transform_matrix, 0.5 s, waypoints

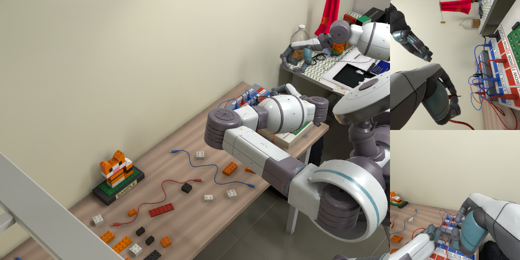R 634 -402 272, 0 57 -82, 100 1 0, 7, tips 24 39 134, 26 77 135, 9 54 93. L 645 -270 182, 78 38 -49, -55 79 -27, 0, tips 24 -43 134, 27 -68 136, 9 -56 79. Camera -244 1157 1560, 50 -54 -68, -74 -67 -1
right matrix: -0.010 1.000 -0.003 0.634 0.821 0.010 0.571 -0.402 0.571 0.003 -0.821 0.272; gripper: 0.007; thumb: 0.024 0.039 0.134; index: 0.026 0.077 0.135; middle: 0.009 0.054 0.093
left matrix: -0.283 -0.552 0.785 0.645 -0.479 0.790 0.383 -0.270 -0.831 -0.267 -0.488 0.182; gripper: 0.000; thumb: 0.024 -0.043 0.134; index: 0.027 -0.068 0.136; middle: 0.009 -0.056 0.079

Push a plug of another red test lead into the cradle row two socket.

right matrix: -0.010 1.000 -0.003 0.635 0.820 0.010 0.572 -0.402 0.572 0.003 -0.820 0.272; thumb: 0.024 0.038 0.134
left matrix: -0.420 -0.599 0.682 0.607 -0.454 0.789 0.414 -0.318 -0.786 -0.135 -0.603 0.102; thumb: 0.025 -0.050 0.131; index: 0.028 -0.061 0.132; middle: 0.009 -0.056 0.078
